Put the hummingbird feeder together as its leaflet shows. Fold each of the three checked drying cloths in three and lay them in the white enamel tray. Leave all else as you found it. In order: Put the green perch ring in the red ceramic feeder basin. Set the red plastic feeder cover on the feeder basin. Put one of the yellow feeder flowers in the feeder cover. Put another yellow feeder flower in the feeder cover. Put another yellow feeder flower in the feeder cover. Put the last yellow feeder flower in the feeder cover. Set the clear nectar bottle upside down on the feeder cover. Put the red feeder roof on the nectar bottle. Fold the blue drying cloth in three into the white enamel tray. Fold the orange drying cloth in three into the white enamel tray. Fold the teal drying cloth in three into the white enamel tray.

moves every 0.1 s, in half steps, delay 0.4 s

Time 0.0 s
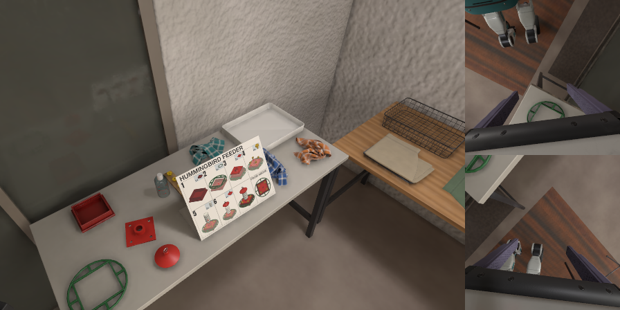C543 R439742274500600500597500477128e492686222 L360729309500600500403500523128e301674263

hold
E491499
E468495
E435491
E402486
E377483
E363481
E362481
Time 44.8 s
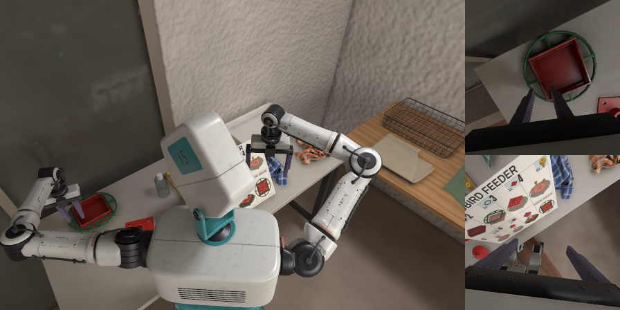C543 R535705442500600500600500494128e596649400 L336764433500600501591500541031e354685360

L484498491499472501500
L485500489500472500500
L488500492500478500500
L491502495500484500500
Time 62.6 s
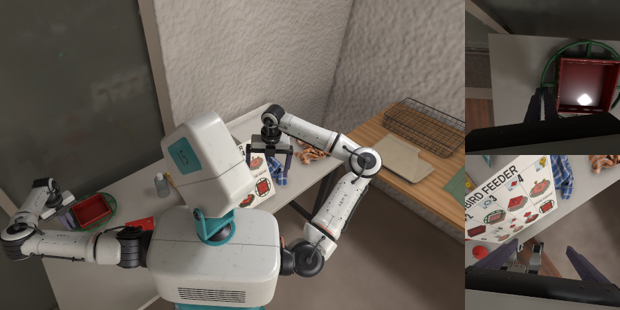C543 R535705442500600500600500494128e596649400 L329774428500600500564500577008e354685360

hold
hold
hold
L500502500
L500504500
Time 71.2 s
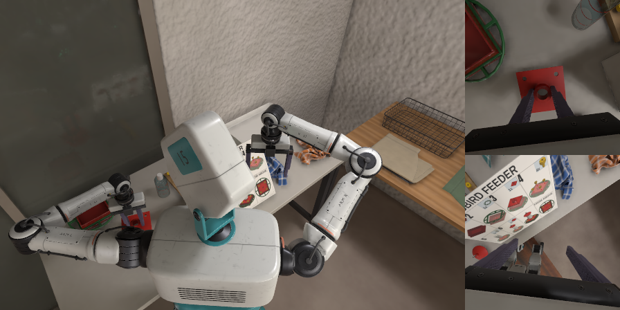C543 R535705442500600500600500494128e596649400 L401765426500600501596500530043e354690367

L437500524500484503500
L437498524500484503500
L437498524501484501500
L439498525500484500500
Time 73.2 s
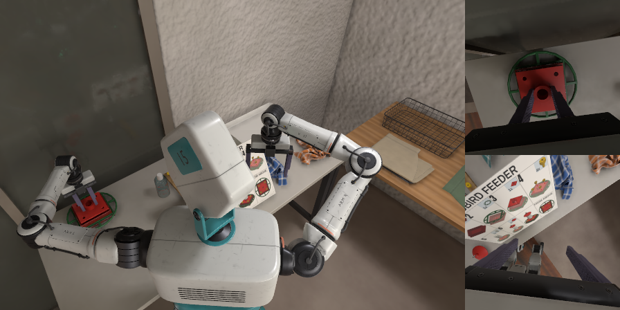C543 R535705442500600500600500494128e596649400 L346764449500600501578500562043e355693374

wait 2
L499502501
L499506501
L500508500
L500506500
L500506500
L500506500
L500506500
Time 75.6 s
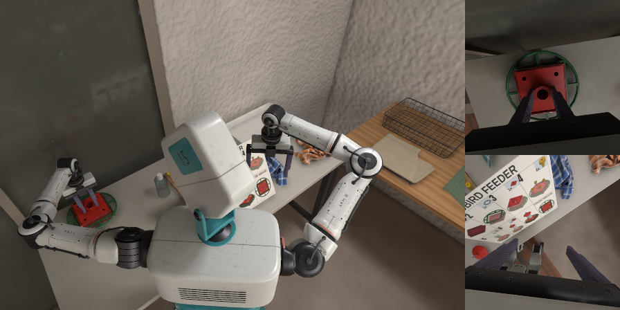C543 R535705442500600500600500494128e596649400 L345767449499600501578500563043e355694374

L501498499
L501500499
L501502499
L500504500
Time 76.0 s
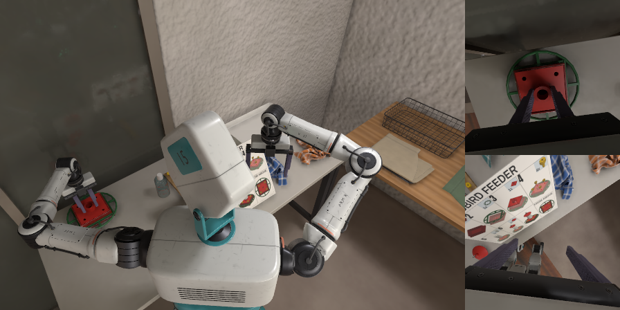C543 R535705442500600500600500494128e596649400 L345767449500600500578500563043e355694374

L500504500
L500504500
L500504500
L500506500
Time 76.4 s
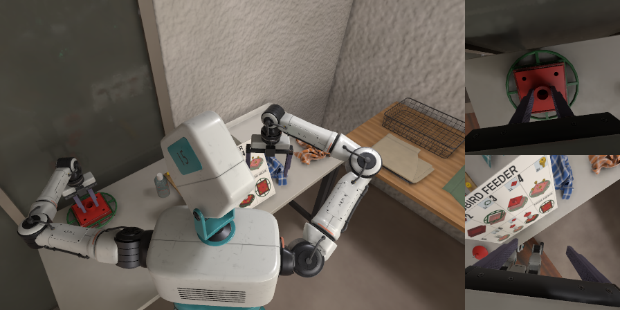C543 R535705442500600500600500494128e596649400 L346767448500600500578500563043e355693374

hold
L500506500
hold
hold
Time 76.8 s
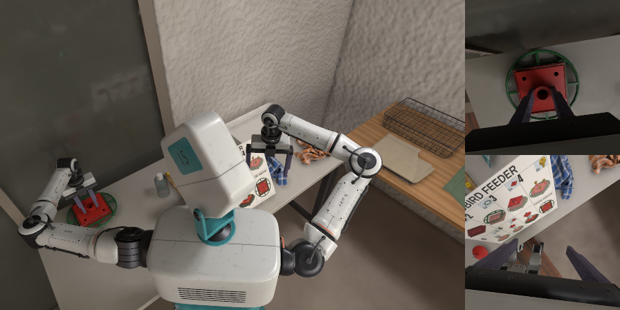C543 R535705442500600500600500494128e596649400 L346767448500600500578500563043e355694374

L500508500
hold
L500508500
L500508500
L500510500
hold
L500508500
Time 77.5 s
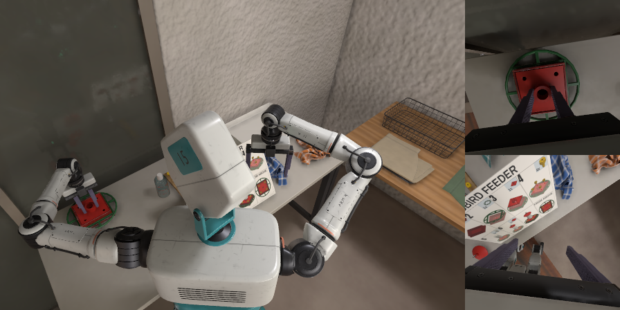C543 R535705442500600500600500494128e596649400 L346768448500600500578500563043e356694374

L500510500
L500512500
hold
L500514500
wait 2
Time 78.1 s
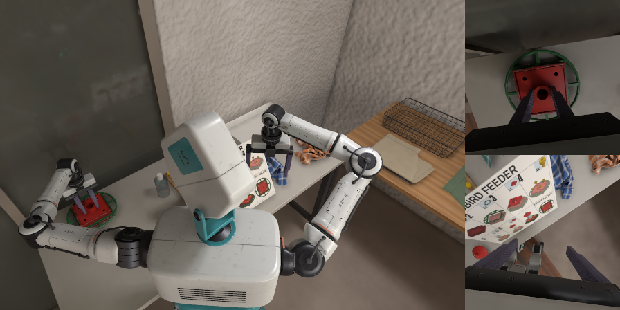C543 R535705442500600500600500494128e596649400 L346768449500600500578500563043e356694374

L500512500
L500508500
L500504500
L500500500
L500498500
L500496500
hold
L500496500
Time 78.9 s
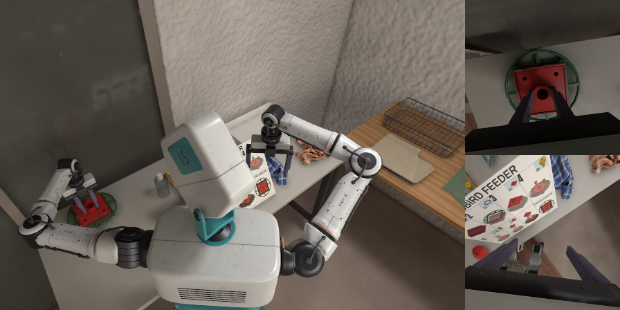C543 R535705442500600500600500494128e596649400 L346768449500600500578500563043e356694374

L500496500
hold
hold
hold
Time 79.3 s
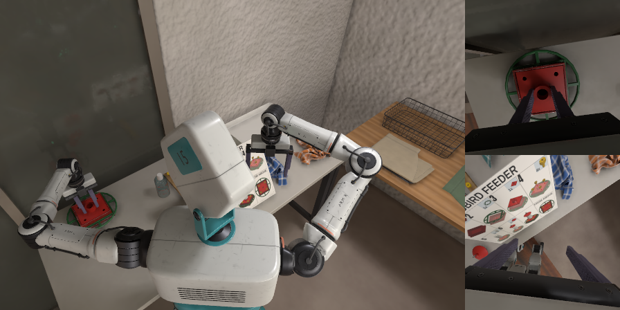C543 R535705442500600500600500494128e596649400 L346768448500600500578500563043e355694374

L500496500
L500492500
L500486500
L500486500
L500486500
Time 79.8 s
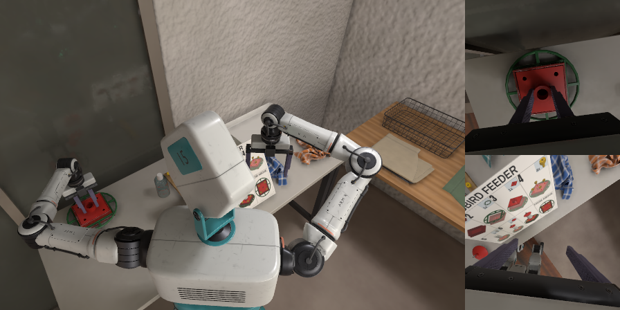C543 R535705442500600500600500494128e596649400 L346767448500600500578500563043e355694374

L500488500
L500492500
hold
L500502500
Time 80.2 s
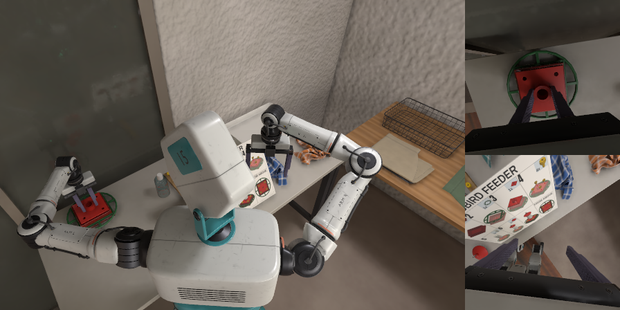C543 R535705442500600500600500494128e596649400 L346765449500600500578500563043e355693374

L500504500
L500508500
L500508500
L500508500
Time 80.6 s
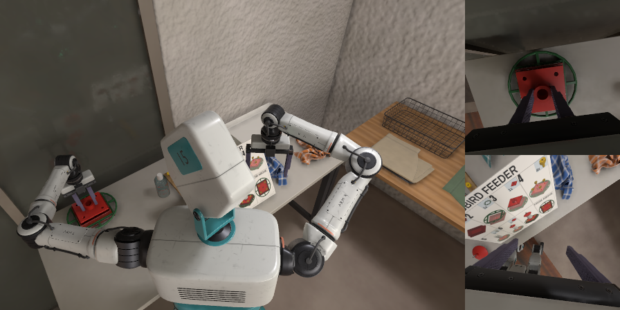C543 R535705442500600500600500494128e596649400 L346763449500600501578500563043e355693374

L500508500
L501506499
L501506499
L500504500
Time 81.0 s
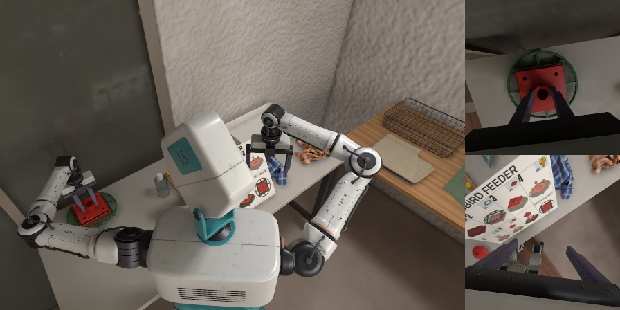C543 R535705442500600500600500494128e596649400 L346765449500600500578500563043e355693374

L500504500
L500504500
L500504500
L500504500
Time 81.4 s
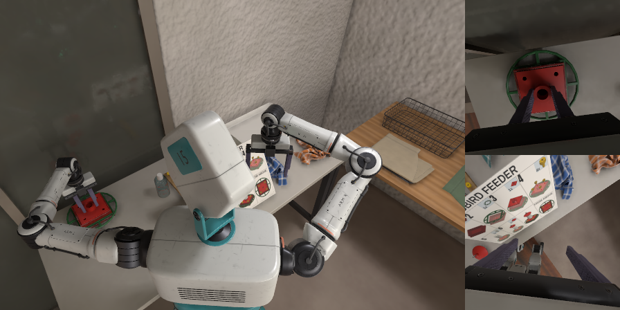C543 R535705442500600500600500494128e596649400 L346766448500600501578500563043e355693374

L500504500
hold
hold
hold
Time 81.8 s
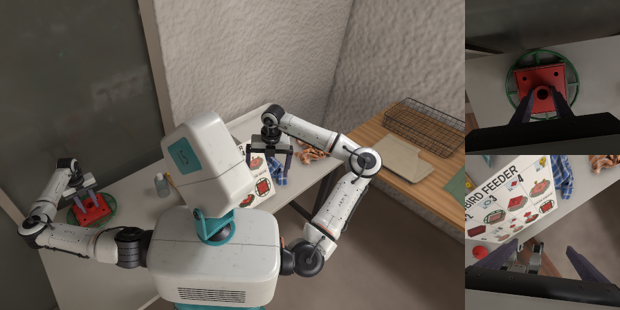C543 R535705442500600500600500494128e596649400 L346767448500600500578500563043e355694374

L500502500
L500504500
L500506500
L500508500
L500510500
L500512500
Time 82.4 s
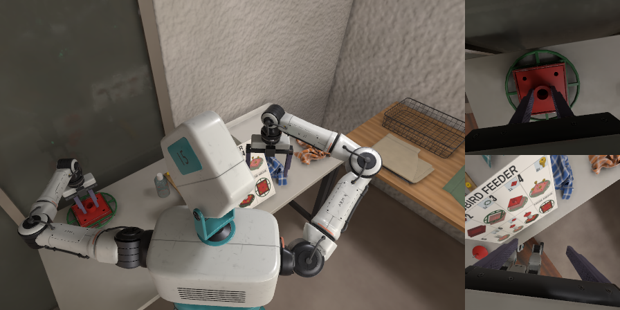C543 R535705442500600500600500494128e596649400 L346768448500600500578500563043e355694374

L500514500
L500518500
L500520500
L500522500
L500524500
L500526500
hold
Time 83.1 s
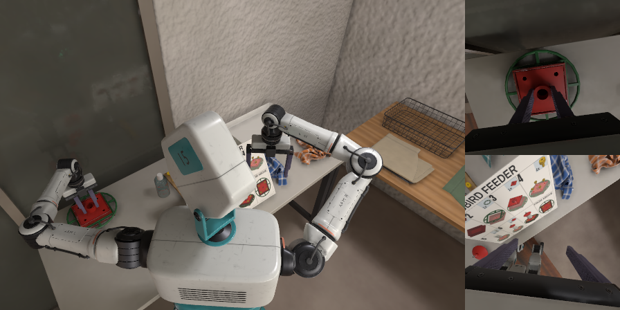C543 R535705441500600500600500494128e596649400 L346768448500600500578500563043e356694374

L500528500
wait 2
L500522500
L500514500
L500510500
L500504500
L500502500
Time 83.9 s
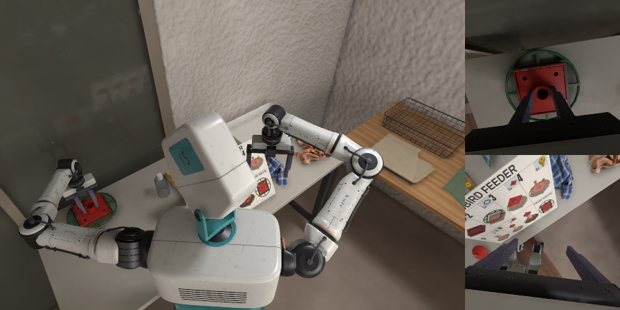C543 R535705441500600500600500494128e596649400 L346768449500600501578500563043e356694374

L500498500
hold
L500496500
hold
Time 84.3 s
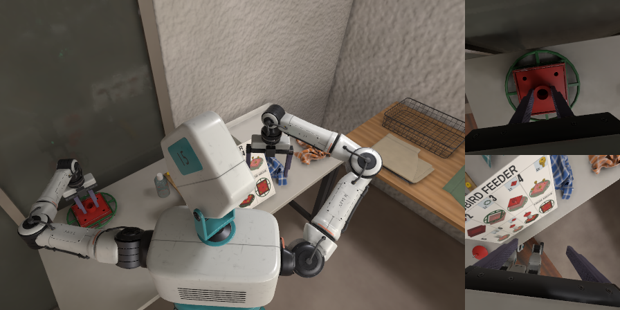C543 R535705442500600500600500494128e596649400 L346768449500600501578500563043e355694374

hold
hold
L500502500
hold
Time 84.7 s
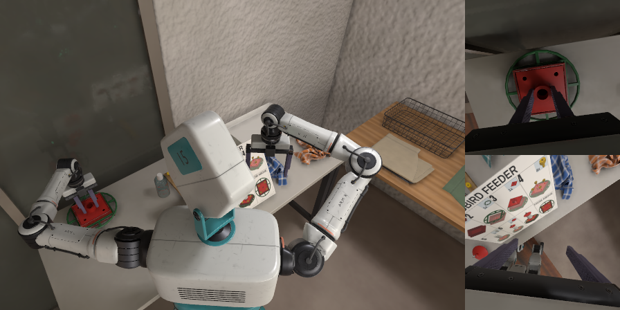C543 R535705442500600500600500494128e596649400 L346768448500600500578500563043e355694374

L500504500
L500504500
L500504500
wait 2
L501502499500500500513
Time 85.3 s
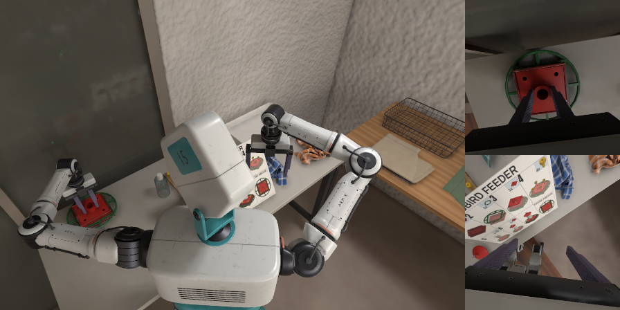C543 R535705442500600500600500494128e596649400 L345768449500600501578500563043e355694374

L501500499
hold
hold
hold
hold
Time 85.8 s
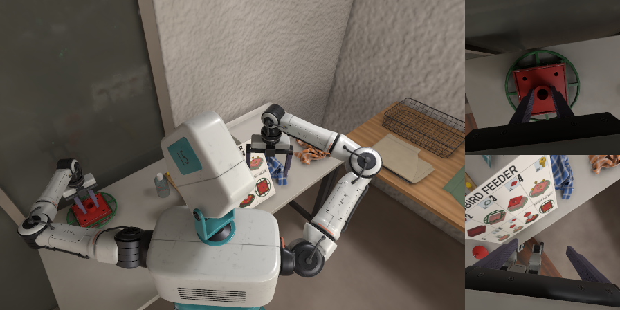C543 R535705442500600500600500494128e596649400 L346768449500600501578500563043e355694374

hold
L500484500
L500466500
L500458500
L500462500
L500478500
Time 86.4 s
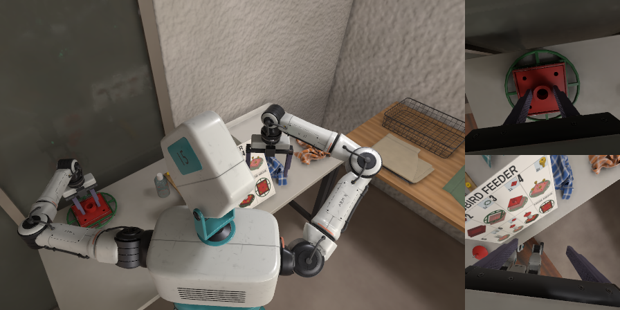C543 R535705442500600500600500494128e596649400 L346768448500600501578500563056e355694374

hold
hold
hold
L507500507499506499480
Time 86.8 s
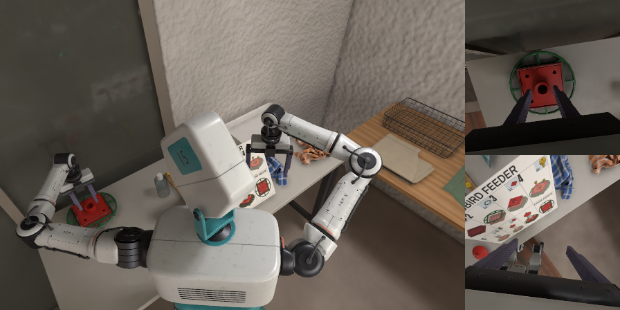C543 R535705442500600500600500494128e596649400 L346760448500600501578499563056e355692373

L516498515499514499500
L524496524500522500500
L530496530500528503500
L534494531500532500500
L535494532500532500500
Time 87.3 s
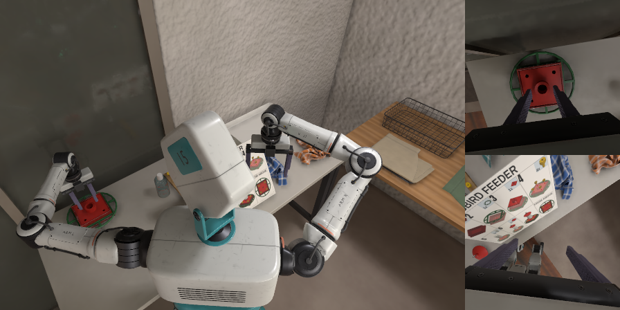C543 R535705442500600500600500494128e596649400 L346759449500600500579499561056e355693374

L535494532500532500500
L534494534500532500500
L534494534500532500500
L535494532500532500500
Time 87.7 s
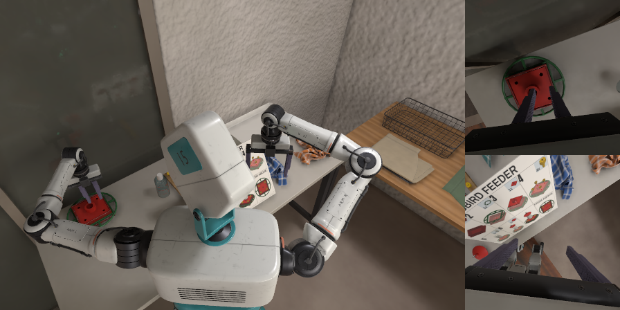C543 R535705442500600500600500494128e596649400 L352758455500600500590500544036e357695380

L534496531500530500500
L535496532500530500500
L535494532500532500500
L535494532500532500500e518498533
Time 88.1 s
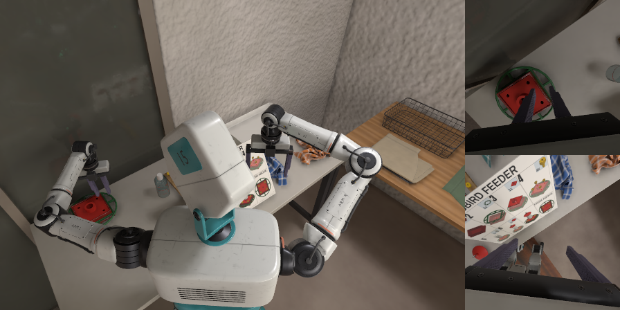C543 R535705442500600500600500494128e596649400 L360757462500600500598500521036e360698387

L541498535500532500500e521496536
L547500538500532500500
L553500537500532500500
L555502537501530501500
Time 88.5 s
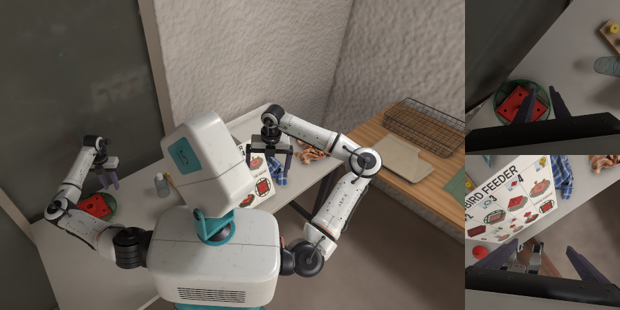C543 R535705442500600500600500494128e596649400 L368756469500600500600500497036e364699395

L557502539503530500500
L557502539501532499500
L557502539500532500500
L557502539500532500500
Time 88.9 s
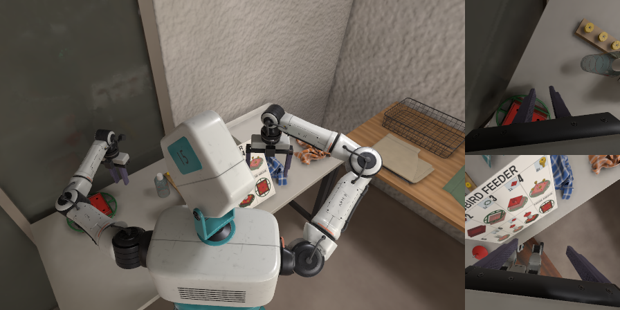C543 R535705442500600500600500494128e596649400 L378755477500600499596500473036e370699403

L557502539500532500500
L556502540500530500500
L560506538500528500500
L564508537503524500500
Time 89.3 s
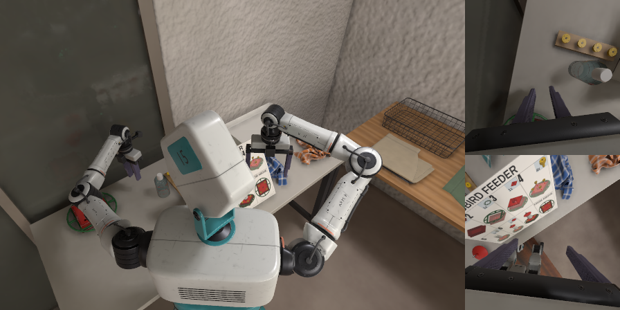C543 R535705442500600500600500494128e596649400 L390756485500600500587500451036e378700412

L568512535503518500500
L572516534500514500500
L575518534500512500500
L568522530501510501500
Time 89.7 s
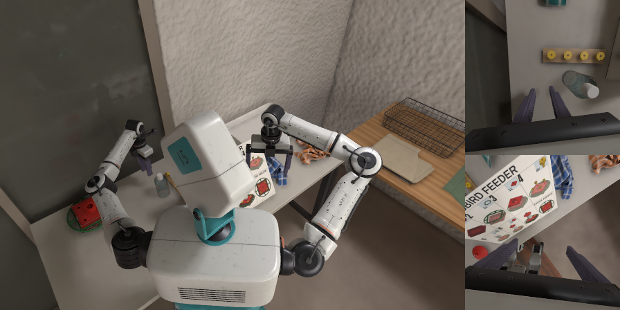C543 R535705442500600500600500494128e596649400 L403757494500600499574499432036e388699421

L540530518
L513534507
L500524500501500499500
hold
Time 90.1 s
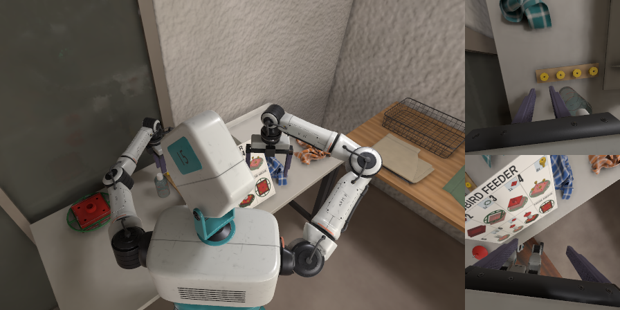C543 R535705442500600500600500494128e596649400 L419760501500600499565499424036e402699428

hold
hold
hold
hold
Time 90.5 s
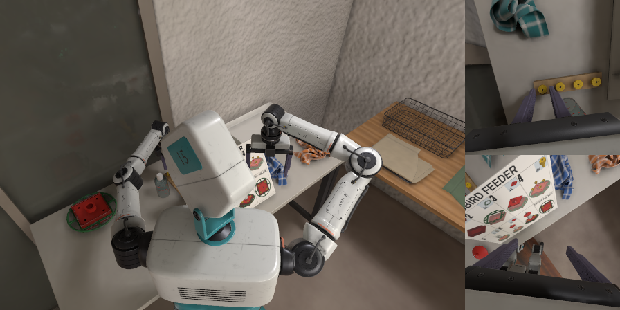C543 R534705442500600500600500494128e596649400 L424766503500600500563500422036e407701430

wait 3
L500508500
L501516501
L501518501
L500516500
L499512499
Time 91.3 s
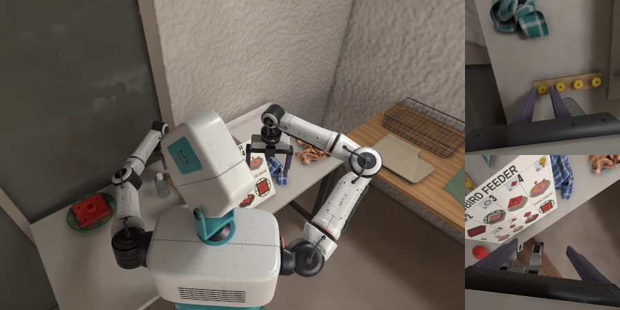C543 R535705442500600500600500494128e596649400 L424766503500600500563500422036e407701430

L500510500
L500506500
L500504500
hold
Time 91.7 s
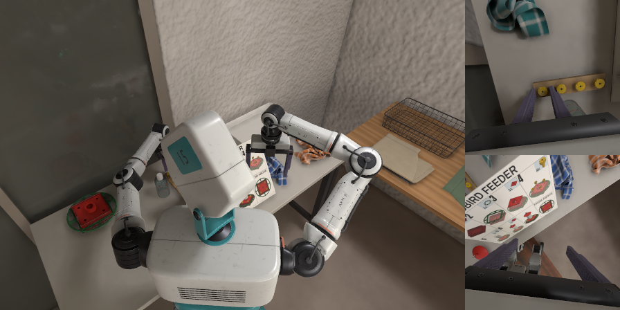C543 R535705442500600500600500494128e596649400 L424769503500600500563500422036e407702430

hold
hold
L500500500500500500464
hold
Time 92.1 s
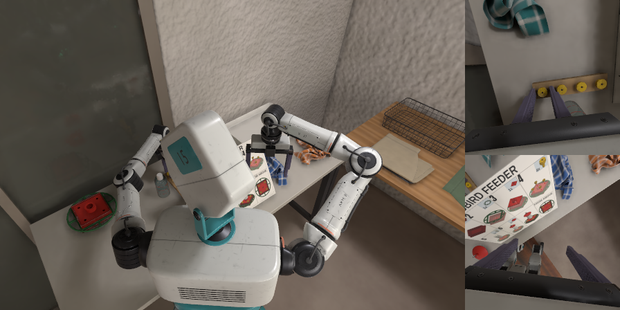C543 R535705442500600500600500494128e596649400 L424771503500600500563500422036e408703429

hold
hold
hold
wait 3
L500494500
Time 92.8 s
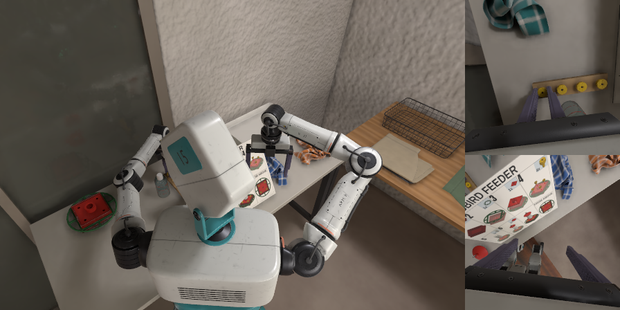C543 R535705442500600500600500494128e596649400 L424771503500600500563500422024e408703429

L500490500
L500486500
L500482500
L500476500
L500474500
L500472500
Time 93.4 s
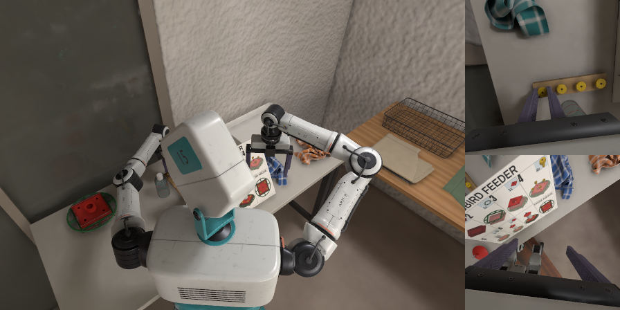C543 R535705442500600500600500494128e596649400 L424770503500600500563500422024e407702429

L500472500
L501476499
L503482500
L501490501
